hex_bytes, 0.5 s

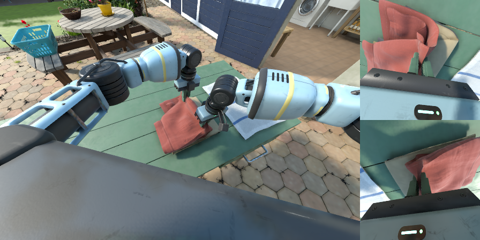R 105 447 293, -12 99 9, -90 -7 -43, 8. L 28 445 447, -4 99 -9, 89 8 45, 9. Base. Head 14 55. Camera 1339, 0 82 57, 100 0 0

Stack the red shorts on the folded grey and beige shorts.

8186EF8B57AE80080DF5580690D8AC84B8067F5F3E800800800800800
